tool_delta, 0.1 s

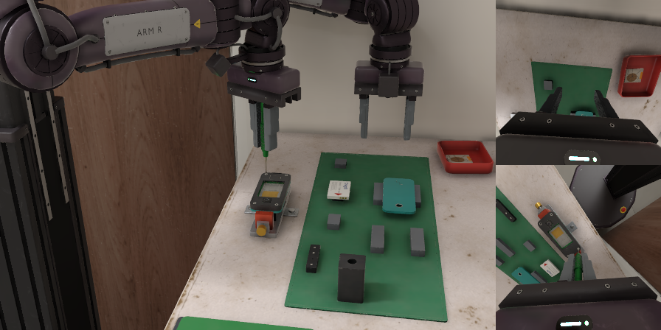R 13 398 938, 1 100 0, -73 0 68, 13. L 224 431 1039, 0 100 0, 98 0 -20, 62. Base. Camera 496, -2 42 91, 100 4 0

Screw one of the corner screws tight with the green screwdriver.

R500500503500501560487 L500500500500500500500 B500500500
